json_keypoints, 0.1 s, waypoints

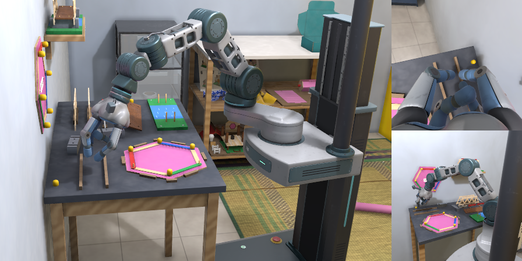R 703 76 861, 47 21 -86, 39 -92 -1, 19, tips 0 -18 157, 20 0 157, 0 20 158, 24 0 98. Camera 903 1321 1442, -34 -86 -38, -93 35 4
{"arm": {"points": [646.9, 51.5, 963.6, 695.4, 94.2, 860.7, 710.8, 58.3, 860.5], "thumb": [0.0, -17.9, 157.4], "index": [19.6, 0.0, 157.4], "middle": [0.0, 20.2, 158.0], "ring": [23.5, 0.0, 98.3]}}

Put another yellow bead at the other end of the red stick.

{"arm": {"points": [676.2, 48.9, 961.6, 725.4, 91.4, 858.8, 740.6, 55.3, 858.6], "thumb": [0.0, -17.2, 157.5], "index": [19.8, 0.0, 156.9], "middle": [0.0, 20.3, 158.0], "ring": [23.4, 0.0, 98.3]}}
